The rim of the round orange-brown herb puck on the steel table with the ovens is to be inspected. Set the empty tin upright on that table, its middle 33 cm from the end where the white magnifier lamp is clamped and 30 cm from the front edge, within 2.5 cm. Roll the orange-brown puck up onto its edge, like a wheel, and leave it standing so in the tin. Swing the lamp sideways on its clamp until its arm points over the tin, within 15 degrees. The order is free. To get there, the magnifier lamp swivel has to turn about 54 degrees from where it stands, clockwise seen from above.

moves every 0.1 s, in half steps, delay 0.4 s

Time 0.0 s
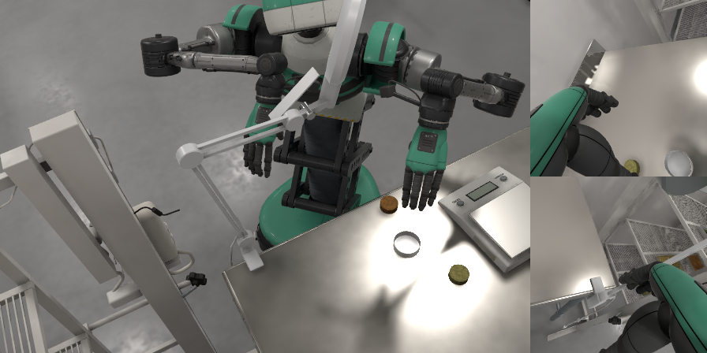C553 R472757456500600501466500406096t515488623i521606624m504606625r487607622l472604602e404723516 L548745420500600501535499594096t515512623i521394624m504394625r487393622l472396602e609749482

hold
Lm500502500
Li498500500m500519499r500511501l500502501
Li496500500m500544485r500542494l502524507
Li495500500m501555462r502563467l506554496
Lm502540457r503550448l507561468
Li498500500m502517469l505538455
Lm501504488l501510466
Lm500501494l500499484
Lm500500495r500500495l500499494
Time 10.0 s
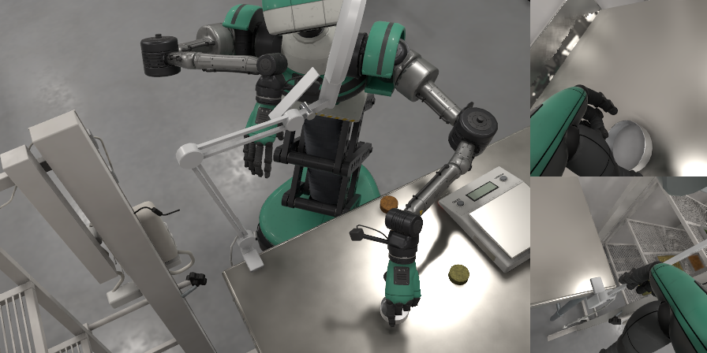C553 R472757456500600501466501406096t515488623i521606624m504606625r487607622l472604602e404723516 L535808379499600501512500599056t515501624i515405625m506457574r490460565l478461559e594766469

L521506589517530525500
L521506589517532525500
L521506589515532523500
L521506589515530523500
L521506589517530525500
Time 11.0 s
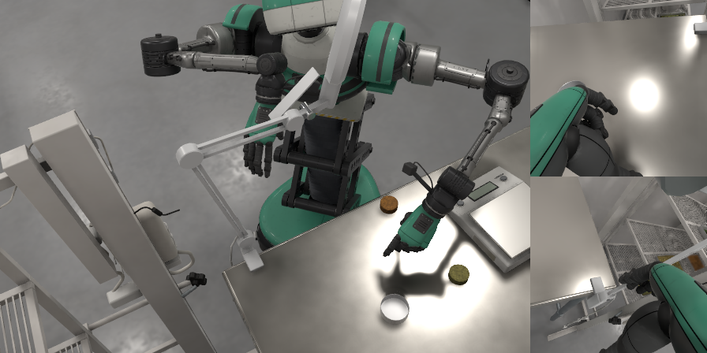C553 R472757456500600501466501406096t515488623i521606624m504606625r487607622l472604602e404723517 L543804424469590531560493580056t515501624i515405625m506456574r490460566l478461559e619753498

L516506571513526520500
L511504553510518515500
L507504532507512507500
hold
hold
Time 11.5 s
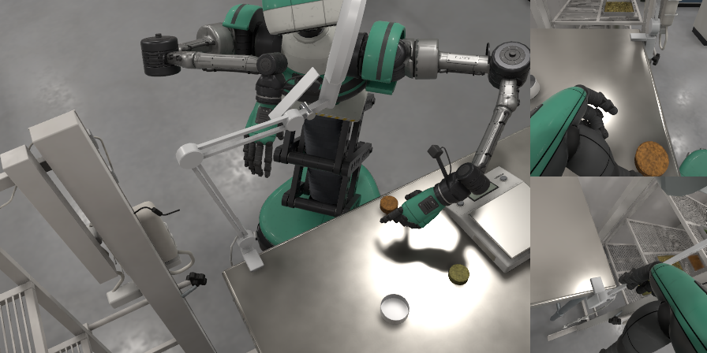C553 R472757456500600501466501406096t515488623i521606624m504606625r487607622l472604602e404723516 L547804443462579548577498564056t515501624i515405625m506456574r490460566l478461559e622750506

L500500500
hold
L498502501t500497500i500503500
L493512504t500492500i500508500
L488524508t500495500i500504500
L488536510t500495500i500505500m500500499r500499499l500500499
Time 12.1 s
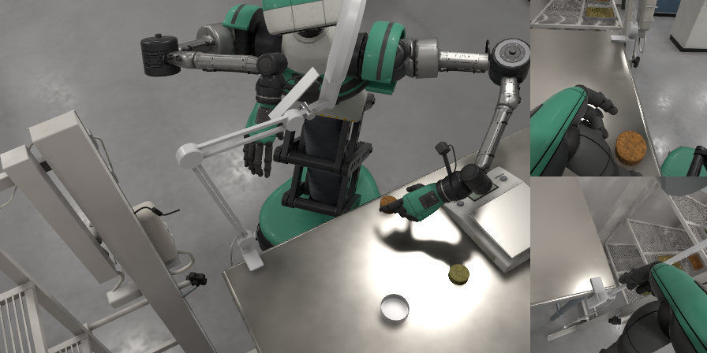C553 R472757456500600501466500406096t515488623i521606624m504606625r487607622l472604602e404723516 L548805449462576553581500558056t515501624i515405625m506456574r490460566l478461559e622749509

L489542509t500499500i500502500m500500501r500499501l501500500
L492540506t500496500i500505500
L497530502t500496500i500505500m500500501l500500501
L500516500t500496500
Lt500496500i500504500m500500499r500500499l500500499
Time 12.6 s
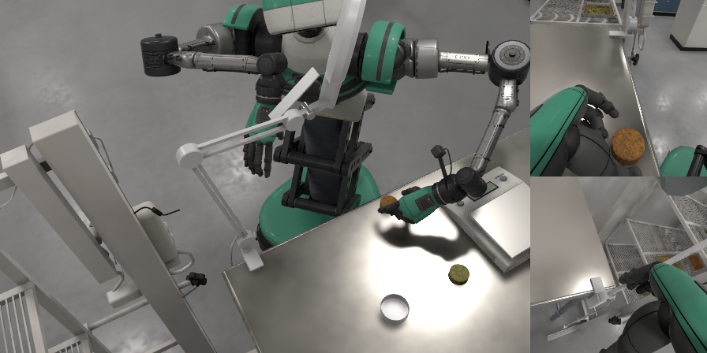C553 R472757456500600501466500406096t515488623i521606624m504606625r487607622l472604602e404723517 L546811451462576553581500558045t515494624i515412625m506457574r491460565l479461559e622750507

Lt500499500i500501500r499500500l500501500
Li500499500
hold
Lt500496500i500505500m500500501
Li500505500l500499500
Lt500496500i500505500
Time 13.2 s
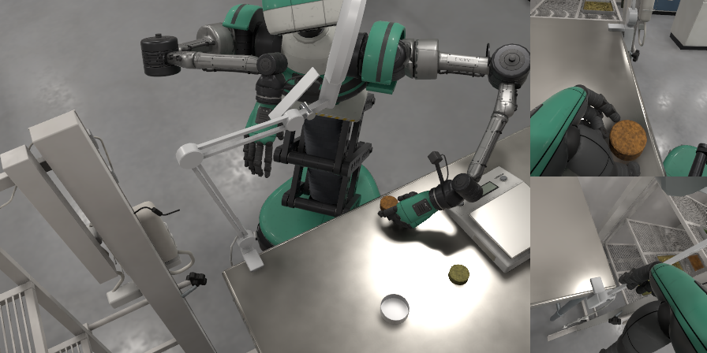C553 R472757456500600501466500406096t515488623i521606624m504606625r487607622l472604602e404723517 L545816451462576553581500558038t515490624i515417625m506457574r490460566l478461560e622751506

Lt500496500i500505500
Lt500496500i500505500l501500500
Lt500496500i500505500
Lt500501500i500501500
Lt500496499i500505499m500500499r500500499l500500499
Lt501495499i501506499m500500497r500500497l500500497
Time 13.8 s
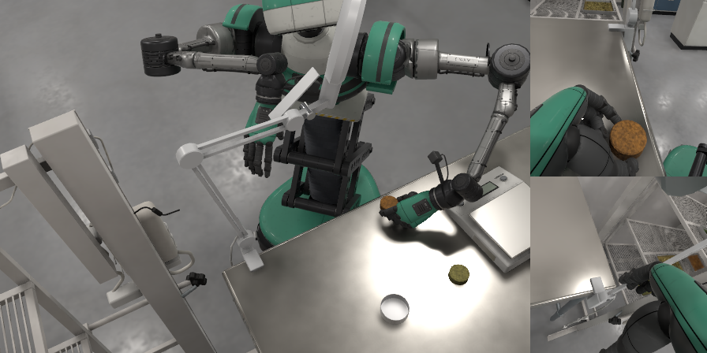C553 R472757456500600501466500406096t515488623i521606624m504606625r487607622l472604602e404723517 L545816451462576553581500558029t515485624i515424626m506457575r490460566l478461560e622751506

Lt501493499i501506499
L498488501m500500497r500500497l501500497
L498468501i500506499m500500497r500500497l501499498
L500452500m500500497l501499498
L500450500m500500497r500499497l500499498
L501462502
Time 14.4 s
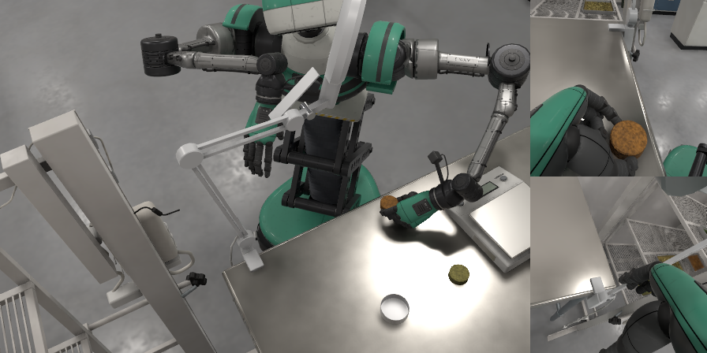C553 R472757456500600501466500406096t515488623i521606624m504606625r487607622l472604602e404723517 L545815451462576553581500558027t515483624i515426625m506456572r490460563l479461557e622751506

Lt500494500m500499498l500500499
L500494500501500502500
hold
hold
L498498489494500494500
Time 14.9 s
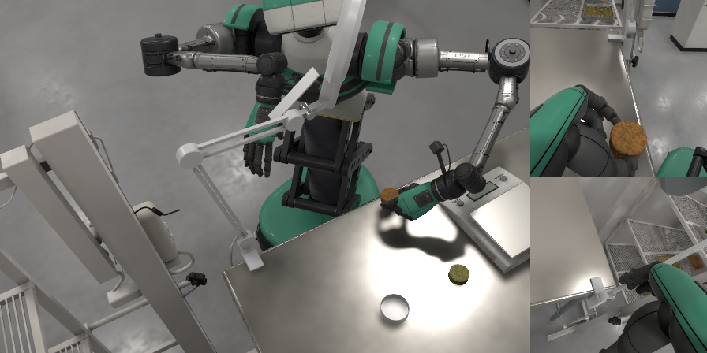C553 R472757456500600501466500406096t515488623i521606624m504606625r487607622l472604602e404723517 L545806451462576553581500558027t515483624i515426625m506456568r490459560l478459554e622749509

L495494477490498488500
L492488462483496482500
L491486453480496477500
L488484446475496473500
L487484444474494472500
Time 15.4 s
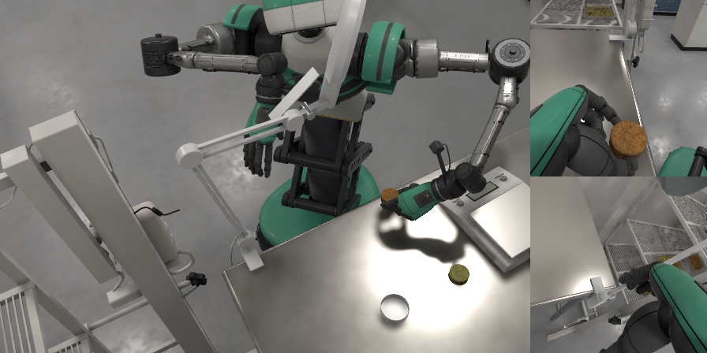C553 R472757456500600501466500406096t515488623i521606624m504606625r487607622l472604602e404723516 L545805449463578551581499559027t515483625i515426625m506455567r490459560l478460554e622749509

L486484442471494471500
L486486442471494471500
L486486442473494470500
L487488441474494472500
L487488441474496472500
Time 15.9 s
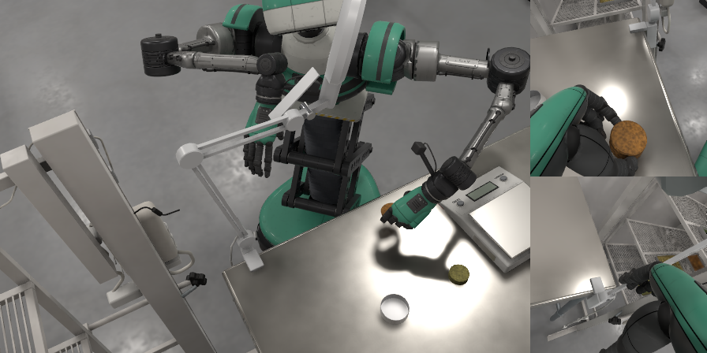C553 R472757456500600501466500406096t515488623i521606624m504606625r487607622l472604602e404723517 L543803436480592535578493562027t515483625i515426625m506455567r490459560l478460554e620751503

L487490444473496470500
L487492444471494471500
L487494444471494471500
L487496444473496470500
L486498442473496470500
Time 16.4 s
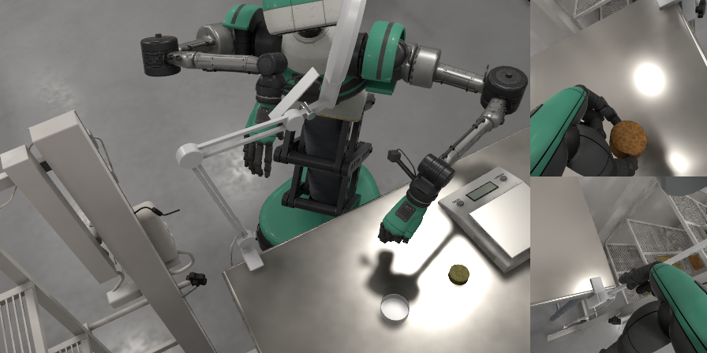C553 R472757456500600501466500406096t515488623i521606624m504606625r487607622l472604602e404723516 L541800420503599513573489567027t515483625i515426625m506455567r490459560l478460554e616756492

L486500442473496470500
L486502442473494470500
L487502444473494470500e456510459
L487504444473496470500e456510462
L487504444473496470500e455510465
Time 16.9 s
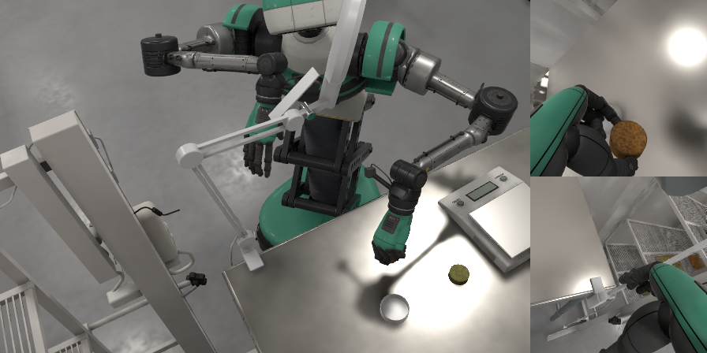C553 R472757456500600501466500406096t515488623i521606624m504606625r487607622l472604602e404723517 L539799405528596491567487573027t515483625i515426625m506455567r490459560l478460554e607761481

L489506443473496470500e455512468
L490506444474496472500
L490508449478496474500
L491504461481498479500
L493502476487498484500
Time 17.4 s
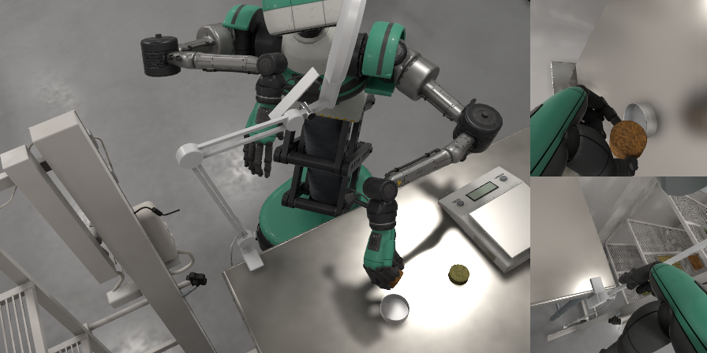C553 R472757456500600501466500406096t515488623i521606624m504606625r487607622l472604602e404723516 L537799390551581473560488579027t515483625i515426625m506455567r490459560l478460554e597765471

L498502489
L499500496498500497500t499494499r500499499
hold
hold
hold
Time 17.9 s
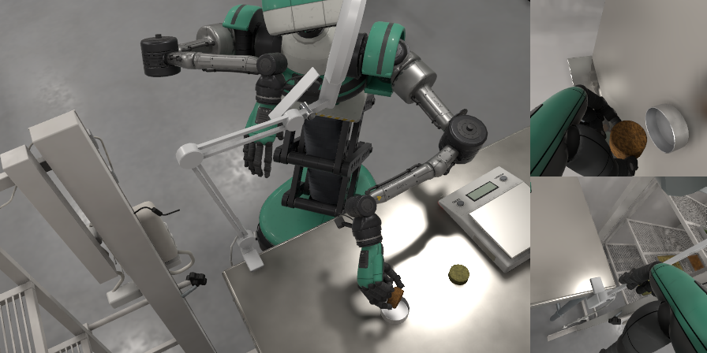C553 R472757456500600501466500406096t515488623i521606624m504606625r487607622l472604602e404723516 L535799379566566464556490583027t515483625i515426625m506455567r490459560l478460554e587767465

hold
L501500502
L501502502
hold
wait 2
L502514503
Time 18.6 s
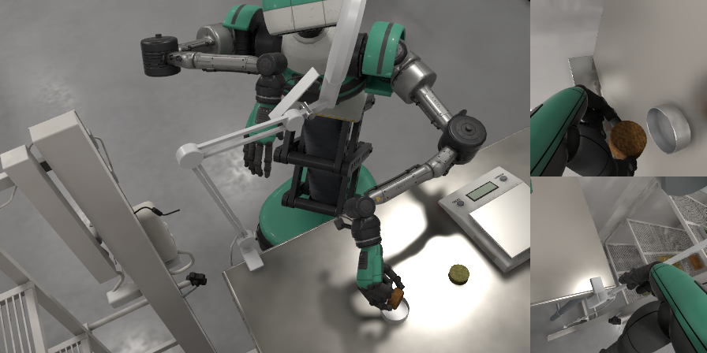C553 R472757456500600501466500406096t515488623i521606624m504606625r487607622l472604602e404723516 L535799379566565463556490582027t514483624i515426625m506455567r490458559l478460554e587767464

L503528505
L505538504
L501536502
L500534500
L498530501
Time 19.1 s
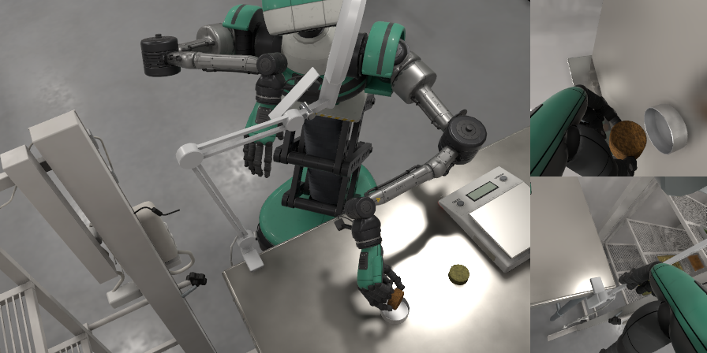C553 R472757456500600501466500406096t515488623i521606624m504606625r487607622l472604602e404723516 L536802379566565463556490582027t514483624i515426625m506455567r490458559l478460554e587768465

L500522500
L500514500
L500508500t501494499
hold
hold
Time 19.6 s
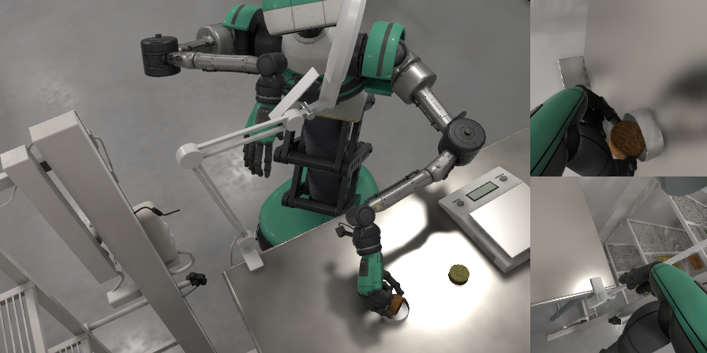C553 R472757456500600501466500406096t515488623i521606624m504606625r487607622l472604602e404723516 L536810379566565463556490582027t514483624i515426625m506455567r490458559l478460554e587771465

L500498500t501497500i501503500
L500496500t500500501i501500500
L500492500t500501500i500499500
L500488500t500501500i500498500
L501474502t500502500i500498500
L502460503t500503500i500496500m500500501r500500501l500500501
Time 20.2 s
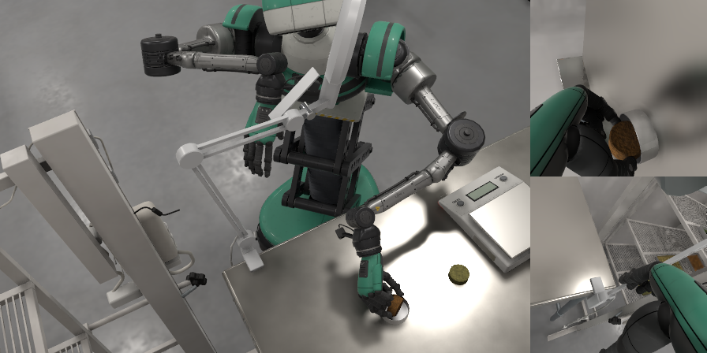C553 R472757456500600501466500406096t515488623i521606624m504606625r487607622l472604602e404723516 L536811379566565463556490582028t514484624i515426625m506455567r490458559l478460554e587771465

L502438511t500501500i500496500m500501504r500500502l500501502e509474499
L502424521t501500500m500501505r500499503l501502503
L504428550m500501505r500499503l501501503
L509442575m500500504r500500502l501501502
L511456593r500500502l500500502
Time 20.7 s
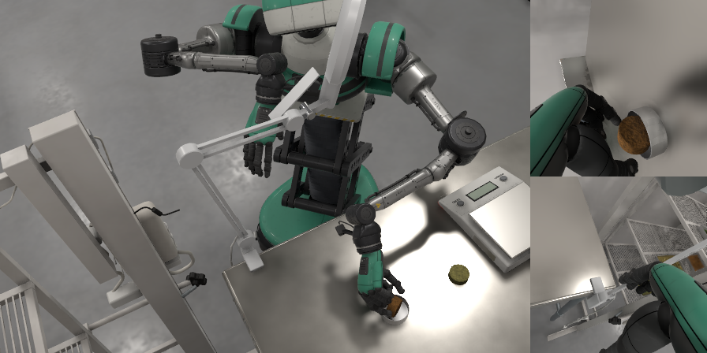C553 R472757456500600501466500406096t515488623i521606624m504606625r487607622l472604602e404723516 L536805380566565463556490582033t514487625i515422625m506456567r490458559l478460554e588769465

L512460595
L511466589r500501501
L510470580r500501501l500500501
L508478562
L504484543r500501501
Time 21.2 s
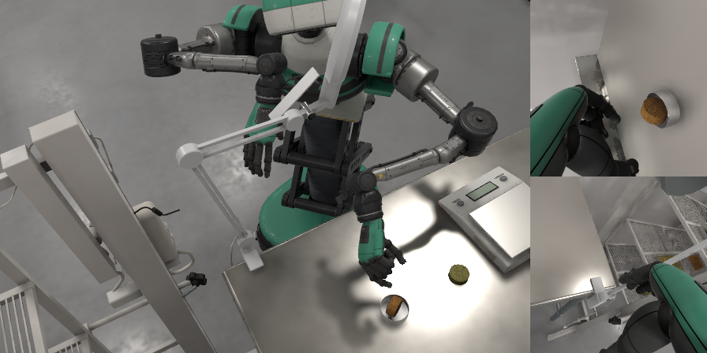C553 R472757456500600501466501406096t515488623i521606624m504606625r487607622l472604602e404723516 L537790395566565462556491582033t515486625i515420625m506457574r490458563l479461558e596764470

L503492522
Lr500501501
hold
L500500500500500500500
hold
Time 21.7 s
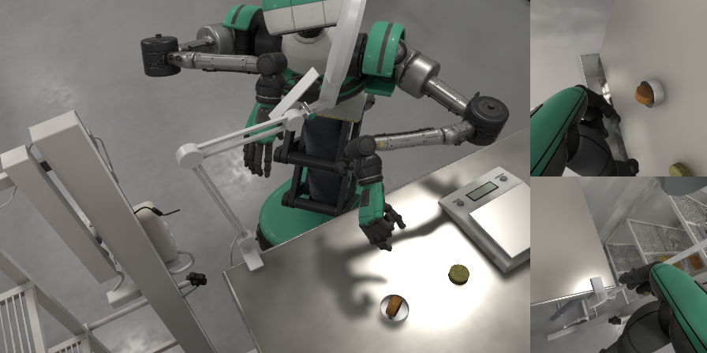C553 R472757456500600501466501406096t515488623i521606624m504606625r487607622l472604602e404723516 L539784411566565462556491582033t515486625i515420625m506456574r490459565l478461559e601762474

R498494504497498499500t500505501i500495501m500494500r500495500l500496502
R494486506493494500500t500511501i500489501m500489500r500489500l500492504
R491474508486488500500t500511501i500488501m500488500r500488500
R487464513479482502500t500513500i500488500m500488500r500488500l500495502
R482458517475478502500t500512500i500489500m500488500r500488500l501494503
R481454518472478502500t500512500i500489500m500488500r500488500l501490503
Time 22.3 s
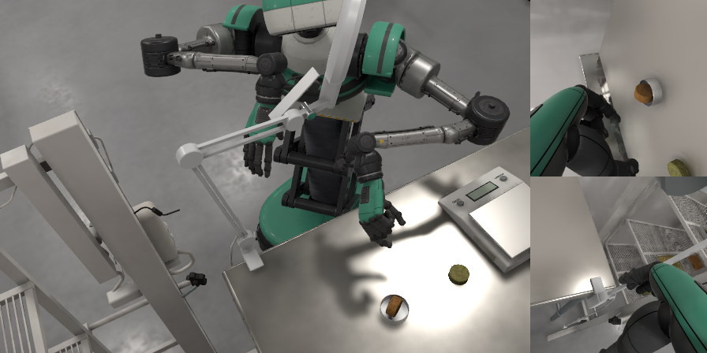C553 R472757456500600500466500406096t515489623i521604625m504605625r487605622l472603603e403723517 L539784412566565463556490582033t515486625i515420625m506456574r490460566l478461559e601762474

R482452517471476500500t500513500i500489500m500488500r500488500l500486502
R484450513471476500500t500511500i500489500m500488500r500488500l500485501
R484452508471476500500t500510500i500488500m500488500r500488500l500488500
R486454504472476502500t500509500i500487500m500488500r500488500l500488500
R488454501472476502500t500509500i500488500m500488500r500488500l500488500
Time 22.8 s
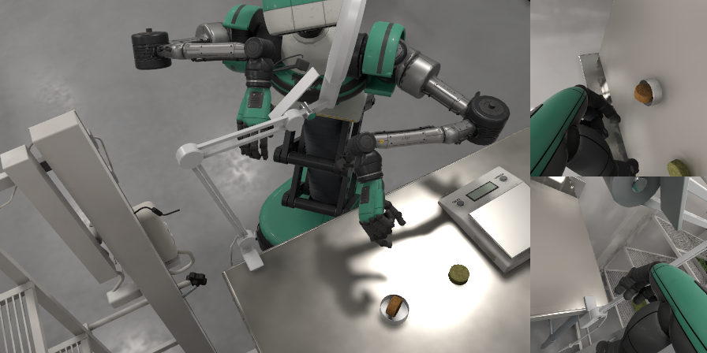C553 R468748458501598482481483403061t515509624i521584626m504585625r488585622l473591608e395724525 L539784412566565463556490582033t515486625i515420625m506456574r490460566l478461559e601762474

R489454495472476502500t500510500i500494500m500495500r500495500l500493500
R490454492471476500500t500500499r500496500l500495500
R492452488471476500500t501508498i500493498m500497499
R494456487473476499500t500501500i500498500m500497500
R493458486474478500500t500502501m500498500
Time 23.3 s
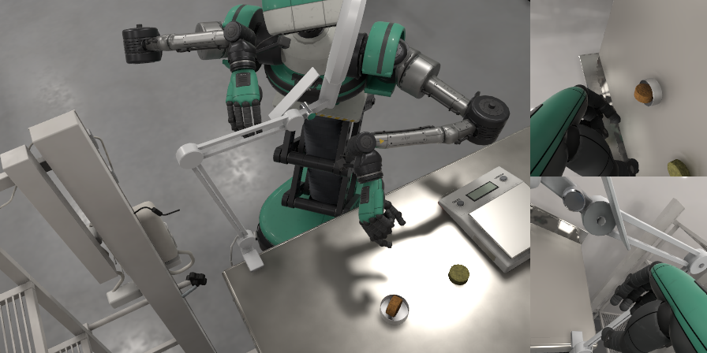C553 R465734459507590457503457410023t515526625i521564626m504564626r488564622l472567609e385729537 L539784412566565463556490582033t515486625i515420625m506456574r490460566l478461559e601762474

R494466487478482500500t500501500i500501500m500499500
R496472491484486501500t501512497i500494498m500497499
R498484497490492499500t500501500i500501500m500501500 L500500500
Rm500501500
hold
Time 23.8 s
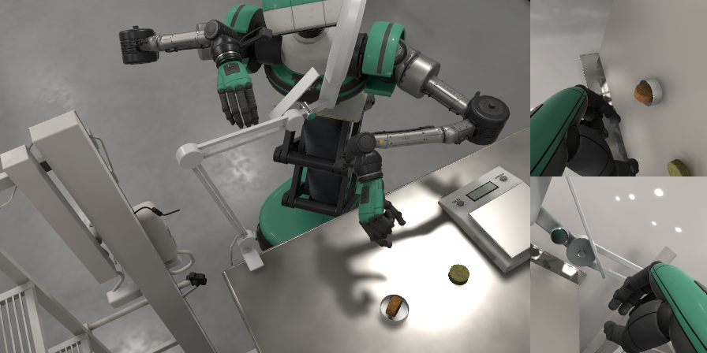C553 R463723455518578440520437425015t515531624i521561626m504561625r488562622l472564609e381735542 L539784412566565463556490582033t515486625i515420625m506456574r490460566l478461559e601762474

R500500500
hold
R501498497
R506500487
R512500475e510488482
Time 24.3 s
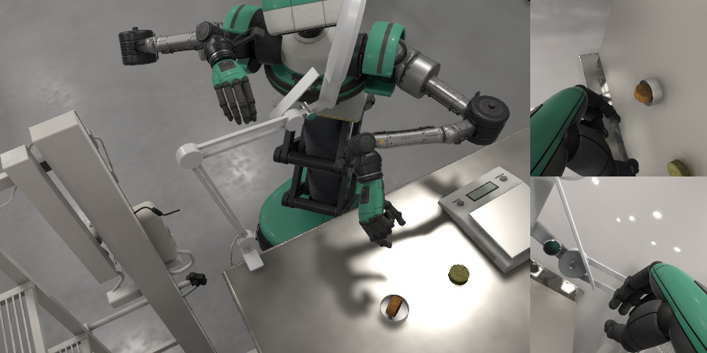C553 R463720454521574436524433430014t515532624i521561625m504561625r488562622l472564609e380736543 L539784412566565463556490582033t515486625i515420625m506456574r490460566l478461559e601762474

R515502468e514488474
R514498467
R517500465500504500500
R521498462500512500500
R523500463500520500500
R525500462500526500500
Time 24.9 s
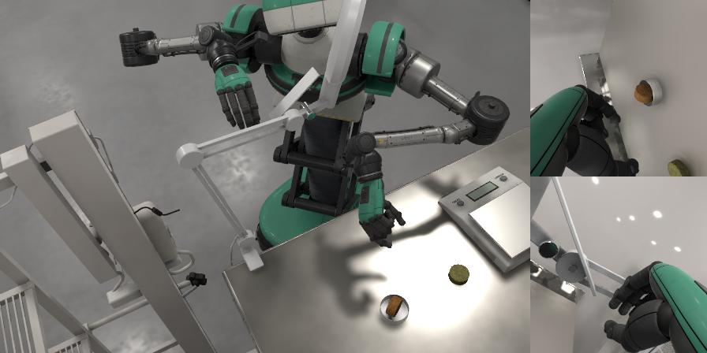C553 R466720449521574437524433429014t515532624i521561625m504561625r488562622l472564609e382734540 L539784412566565463556490582033t515486625i515420625m506456574r490460566l478461559e601762474

R525502457500530500500m500504502
R524502453500532500500i500503501m500505502 L502502496
R520502453500532500500m500506502
R515502454500532500500m500507502
R509500456500532500500
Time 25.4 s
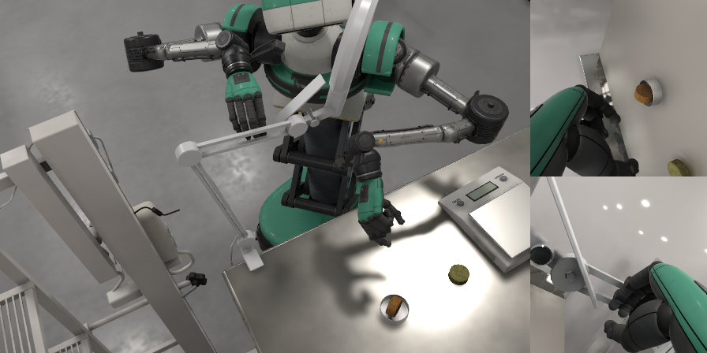C553 R470720441512574434513433427011t515532624i521559625m504557624r488562622l472564609e389731530 L539783412566565463556490582033t515486625i515420625m506456574r490460566l478461559e601762474

R507500457500532500500i500499500m500508503
R505500456500530500500m500508503
R502500456501530502500m500509503
R499500462503524501500
R498500472500518500500m500509502
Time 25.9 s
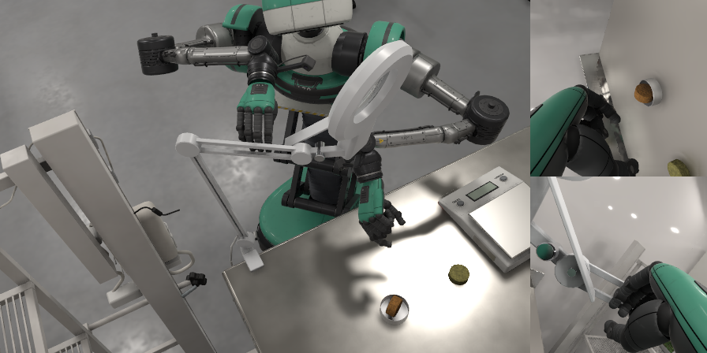C553 R473720429491574433490433427013t515532624i521562626m504558624r488562622l472564609e404723516 L539784412566565463556490582033t515486625i515420625m506456574r490460566l478461559e601762474

R496500483500510500500
hold
R496498498 L500500500
hold
hold
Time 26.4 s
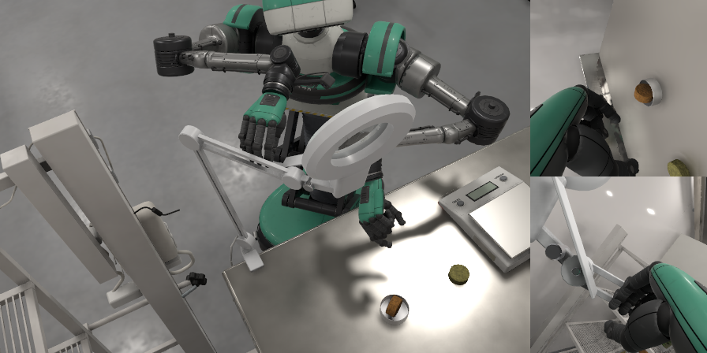C553 R473720423479574436477433430014t515532624i521561626m504562626r488562622l472564609e414720511 L539784412566565463556490582033t515486625i515420625m506456574r490460566l478461559e601762474

R499502517t500495500i500506500m500511501r500505500l500505500 Lt500505500i500494500
R502508539t500489500i500511500m500517500r500509500l500510500 Lt500511500i500489500
R505514566t500484500i500516500m500519499r500512500l500513500 Lt500516500i500484500
R510518584t500482500i500517500r500515500l500517500 Lt500517500i500483500
R511520593t500482500i500518499m500511499r500518500l500518499 Lt501516498i501485498
R512520590t500482500i500517500m500512500r500519500l500517497
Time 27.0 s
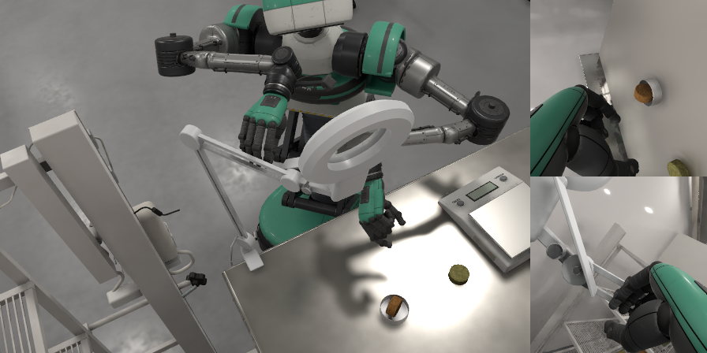C553 R473720423479574436477433430018t515531624i521562626m504566626r488563622l472565609e414719511 L539784412566565463556490582034t515487625i515419625m506456574r490460566l478461559e601762474

R509516571t500482500i500516500m500515500r500517499l500514495 Lt500505499
R506512549t500483499i500516499m500516500r500515499l501510495e495486515 Li500499500
R504506524t500489498r500510500l500508496e497484514
R501502509i500506499m500506500r500506500l499506497e498490508
Rr500505500l499505497
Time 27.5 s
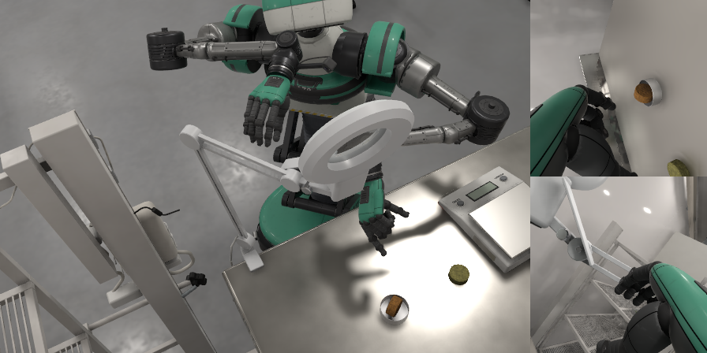C553 R475725443479574436477432430069t515505625i521589626m504590625r487588622l472592608e409718516 L539784412566565463556490582070t515511623i515395624m506456574r490460566l478461559e601762474

hold
hold
hold
hold
hold
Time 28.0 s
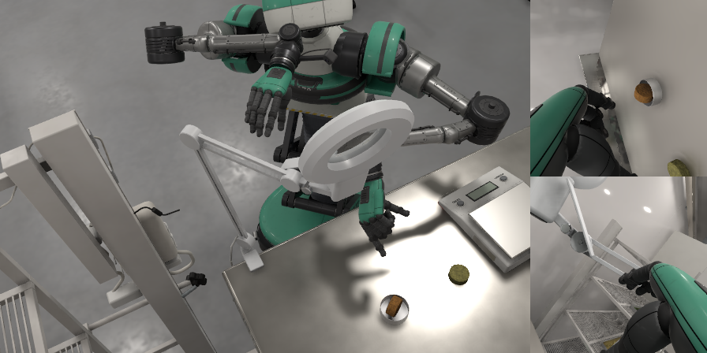C553 R476726449479574436477433430096t515488623i521604625m504606626r487606622l472603603e408716518 L539784412566565463556490582072t515512623i515394624m506456574r490460566l478461559e601762474

hold
hold
hold
hold
hold
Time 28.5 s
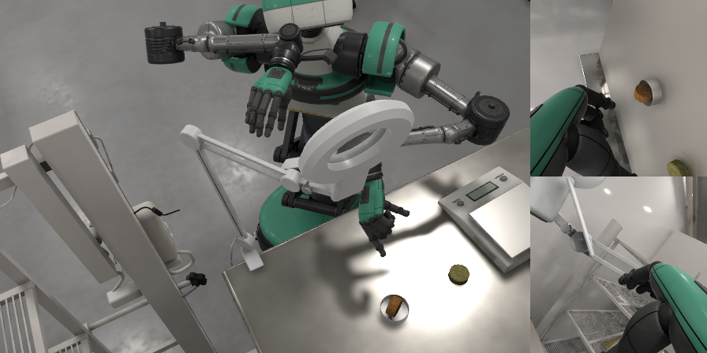C553 R476726449479574436477433430096t515488623i521604625m504606626r487607622l473601604e408716518 L539784412566565463556490582072t515512623i515394624m506456574r490460566l478461559e601762474

hold
hold
hold
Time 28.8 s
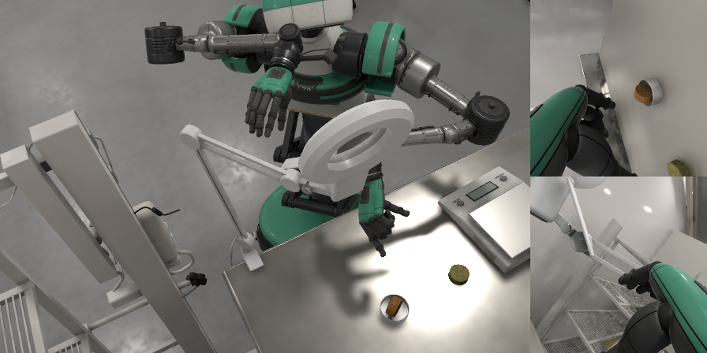C553 R476726449479574436477433430096t515488623i521604625m504606626r487607622l473601604e408716518 L539784412566565463556490582072t515512623i515394624m506456574r490460566l478461559e601762474

hold
hold
hold
hold
hold
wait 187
done
